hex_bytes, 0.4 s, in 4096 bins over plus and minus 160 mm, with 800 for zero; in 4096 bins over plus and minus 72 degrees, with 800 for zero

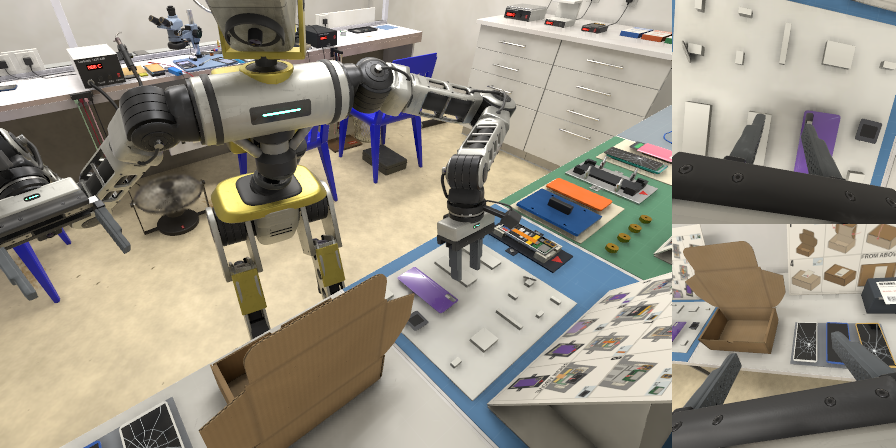R -350 358 364, 65 52 -55, -62 -5 -78, 110. L 267 541 541, 15 97 -22, -83 0 -55, 45. Base. Camera 609, 0 62 79, 100 0 0

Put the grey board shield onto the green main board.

80080080080080080000080DC5F86F7E16DC80E96B800800800
